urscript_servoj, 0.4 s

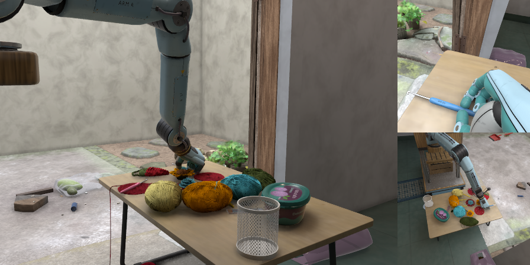R joints -16 82 20 82 12 -29 12, 897 334 -4, 3 50 -87, 100 -6 0, 0, tips 18 36 106, 19 54 108, 7 44 66, -10 41 59, -21 40 54. Torso joints 358. Camera 236 -737 349, 55 82 -17, 83 -55 0
servoj([-0.2722, 1.4329, 0.3484, 1.4328, 0.2011, -0.5110, 0.2018])
rq_move(255)
set_thumb([0.018, 0.036, 0.106])
set_index([0.019, 0.054, 0.108])
set_middle([0.007, 0.044, 0.066])
set_ring([-0.010, 0.041, 0.059])
set_little([-0.021, 0.040, 0.054])
set_torso([0.358])

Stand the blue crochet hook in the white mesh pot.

servoj([-0.2451, 1.3463, 0.3521, 1.5517, 0.1700, -0.5766, 0.1997])
set_thumb([0.018, 0.038, 0.105])
set_index([0.019, 0.051, 0.106])
set_middle([0.007, 0.045, 0.064])
set_ring([-0.010, 0.042, 0.057])
set_little([-0.021, 0.041, 0.052])
